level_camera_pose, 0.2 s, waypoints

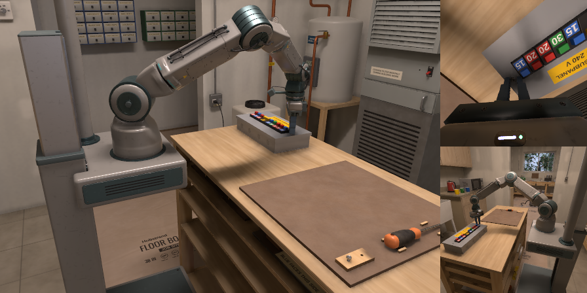R 276 438 1244, 0 100 0, 11 0 99, 14. Base. Camera 521, 0 38 93, 100 0 0
R569610561500600500511500599014 B500500500

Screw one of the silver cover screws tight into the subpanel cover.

R569610561500600500459500591014
